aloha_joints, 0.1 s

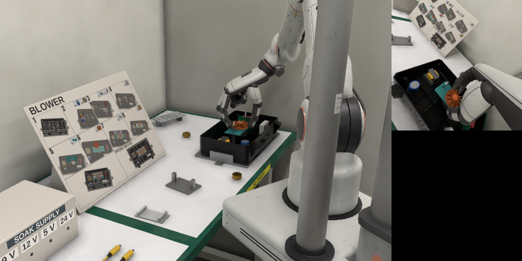R joints 33 35 94 29 66 -129, 618 -195 79, 0 2 -100, 65 76 2, 52, tips 21 27 177, 34 99 177, 10 101 178, -15 61 79, -31 60 72. Torso joints 505. Camera -547 705 632, 79 -49 -37, -53 -85 0
[0.575, 0.605, 1.642, 0.509, 1.155, -2.253, 0.38, 0.021, 0.027, 0.177, 0.034, 0.099, 0.177, 0.010, 0.101, 0.178, -0.015, 0.061, 0.079, -0.031, 0.060, 0.072, 0.505]

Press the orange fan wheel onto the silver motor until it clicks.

[0.575, 0.587, 1.635, 0.491, 1.175, -2.238, 0.47, 0.021, 0.021, 0.177, 0.034, 0.110, 0.178, 0.009, 0.109, 0.178, -0.015, 0.061, 0.083, -0.031, 0.060, 0.076, 0.505]
